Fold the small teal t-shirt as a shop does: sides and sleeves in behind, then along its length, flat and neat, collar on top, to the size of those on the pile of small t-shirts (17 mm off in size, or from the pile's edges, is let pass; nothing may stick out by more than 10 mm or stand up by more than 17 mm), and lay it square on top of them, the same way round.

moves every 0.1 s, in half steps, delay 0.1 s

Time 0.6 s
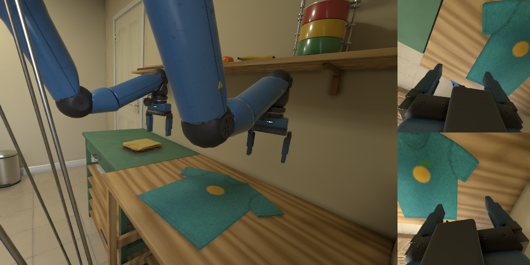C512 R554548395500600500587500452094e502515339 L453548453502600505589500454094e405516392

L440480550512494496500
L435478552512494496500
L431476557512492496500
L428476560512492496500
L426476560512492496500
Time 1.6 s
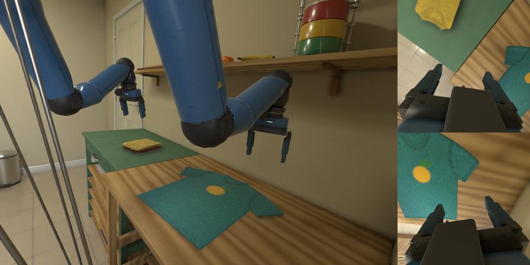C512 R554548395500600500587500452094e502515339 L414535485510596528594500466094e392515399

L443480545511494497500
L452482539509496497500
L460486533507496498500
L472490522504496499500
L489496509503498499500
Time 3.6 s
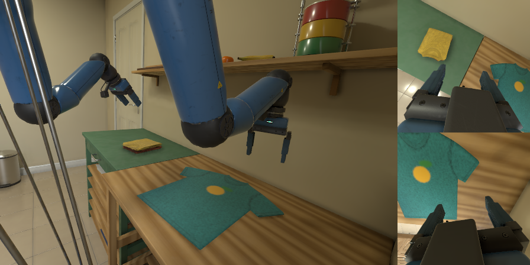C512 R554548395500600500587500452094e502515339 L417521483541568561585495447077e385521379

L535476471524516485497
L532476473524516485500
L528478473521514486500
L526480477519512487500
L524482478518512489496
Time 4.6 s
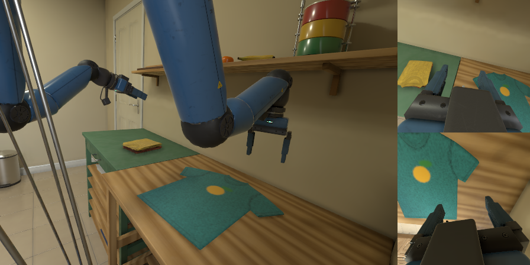C512 R554548395500600500587500452094e502515339 L429512472564537567572500431070e383522361

hold
hold
hold
B502503500
B508510500
B517521500
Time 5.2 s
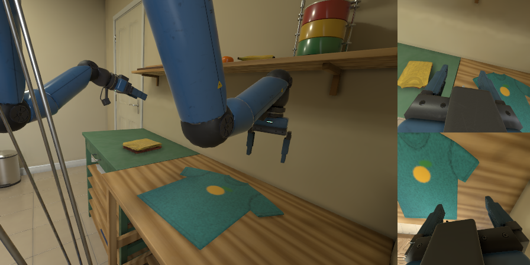C512 R554548396500600500587500452094e501515341 L429511473564537567572500431070e382522363

B525530500
L495508515 B528535500
B528534500
B524530500
B518522499
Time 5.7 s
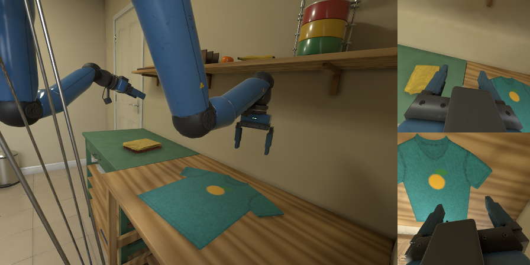C512 R545548418500600500587499452094e493515362 L420513495564537567572500431070e373522384

B508510499
B501501495
B498498484
B499499468
B500500454
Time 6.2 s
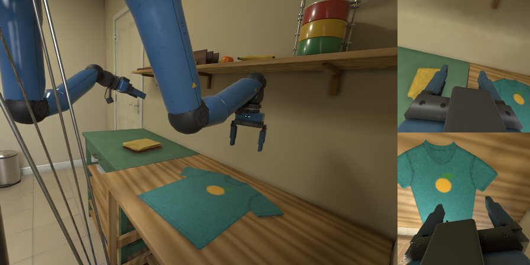C512 R546548416500600500586500448094e493515361 L424511497567537565570500428070e374522388

R498500506 B501501443
B501501436
B501501432
B500500432
B500500436
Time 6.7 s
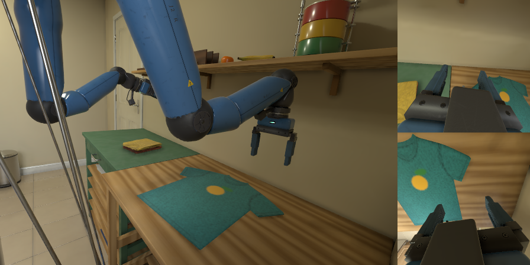C512 R558548383500600500571500430094e493515341 L459512492580537547551500414070e385522396

B500500445
B500500457
B500500471
B500500487
hold
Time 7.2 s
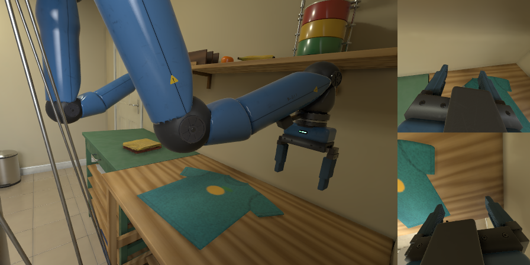C512 R562548357500600500559500419094e492515329 L483512480587537533536500407070e393522399

hold
hold
hold
hold
hold
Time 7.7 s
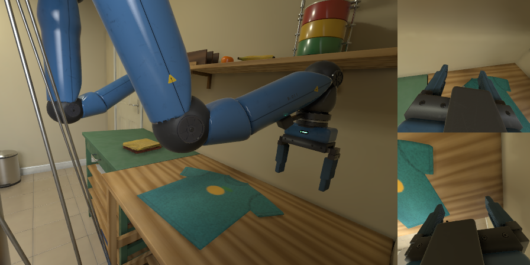C512 R562548358500600500559500419094e492515329 L482512481587537533536500407070e393522399

hold
R471506524500498500495 L509508499496498505500
R443514546500496500490 L518518497492496510497
R432516553500494500500 L521524499491494514500
R432514553500494500486 L524526497491494516500
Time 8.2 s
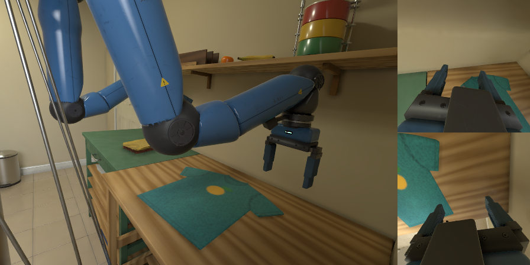C512 R552550365500600500561500421089e485517330 L486515480583544534539498408070e394522402

R431514549500496500500 L527528496488494517500
R433514545500496500495 L531530495488492517495
R433514543501496503500 L533534494487492519500
R433514543501496503495 L535536495484492522500
R434512541500496500500 L537536495484492522500
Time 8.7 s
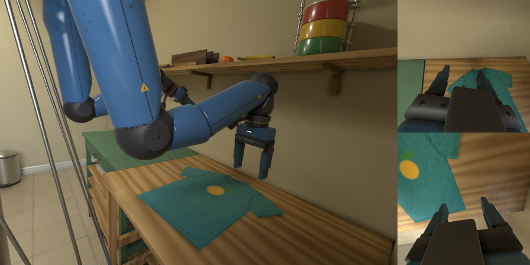C512 R533554378500600500564500423070e475520330 L494524479571562533546495411062e401522409

R432510541500496500495 L538538493484492522495
R433508539502496501500 L538542493484490524500
R435506538502496501496 L539542492483490526497
R436504536499496502500 L541540490483490526500
R434506533499496502497 L541540490483490526497
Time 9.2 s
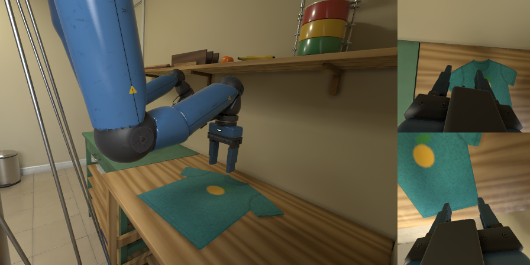C512 R515556389500600499567499426061e468521329 L505536477551582527555493417054e416519418

R433506531502496501500 L540540492483490526500
R432504528502496501496 L539538492484490524497
R431504524500496500500 L537536491484492524500
R430502521500496500497 L537536491484492524500
R431502519501496503500 L536536493484490522500
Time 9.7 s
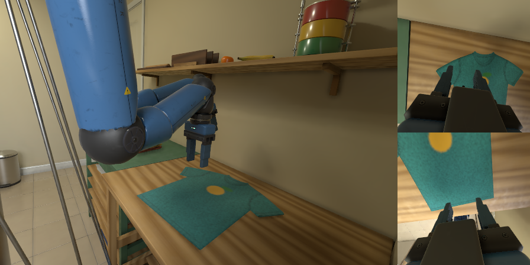C512 R496558396501600500570499428051e463522327 L516547475528595517564495424048e434510426

R429504517501496503496 L534534492485492520495
R430504515 L532530494487492519500
R429502512500498500497 L530526493487492519500
R429500511500496500500 L528524492488494517500
R428500508499496502496 L525522494489494515497
